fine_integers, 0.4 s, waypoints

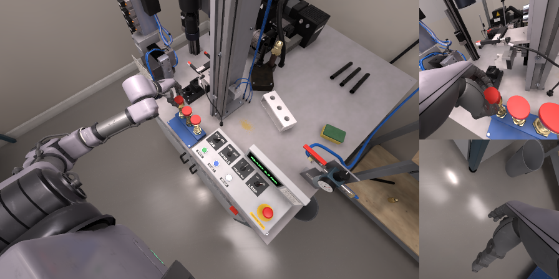R 7 -413 589, -67 -19 -71, 73 -5 -68, 96, tips 15 -12 123, 26 106 124, 5 106 125, -16 106 122, -40 102 103. L 452 417 1016, 15 -25 -96, -86 -51 0, 36, tips 15 -20 124, 23 -70 125, 5 -71 125, -12 -42 56, -28 -40 51. Base. Head 40 68. Camera 204 36 1635, 29 24 -93, 64 -77 0
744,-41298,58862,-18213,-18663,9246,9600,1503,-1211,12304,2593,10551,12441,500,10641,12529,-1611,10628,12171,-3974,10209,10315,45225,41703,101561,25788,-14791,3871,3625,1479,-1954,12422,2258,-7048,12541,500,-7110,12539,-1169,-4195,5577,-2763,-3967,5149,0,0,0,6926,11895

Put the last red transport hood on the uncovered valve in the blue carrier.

741,-41352,58876,-18214,-18659,9245,9600,1499,-1201,12307,2592,10539,12445,500,10631,12533,-1610,10615,12175,-3972,10200,10320,45392,41350,100929,26890,-15449,1103,2149,1608,-3470,12141,2161,-6362,12407,500,-6324,12322,-1156,-4199,5569,-2742,-3974,5143,6,-12,-2,6898,11886
